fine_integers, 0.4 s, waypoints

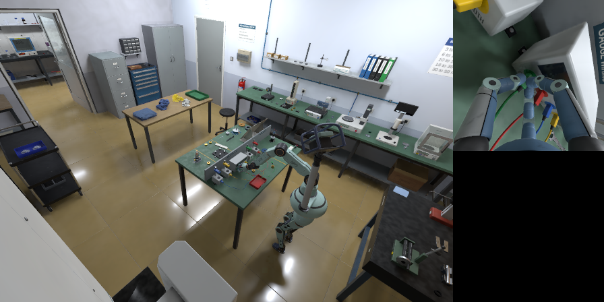R 692 131 57, 76 -1 -65, 32 -87 38, 4, tips 0 -14 145, 3 2 141, -11 7 145. Base. Camera -222 1513 1551, 50 -62 -61, -76 -65 5
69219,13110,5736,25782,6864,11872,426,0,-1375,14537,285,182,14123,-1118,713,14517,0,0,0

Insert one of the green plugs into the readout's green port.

69129,13130,5741,25797,6872,11852,395,0,-1475,14505,360,207,14149,-1212,732,14519,1,-8,9
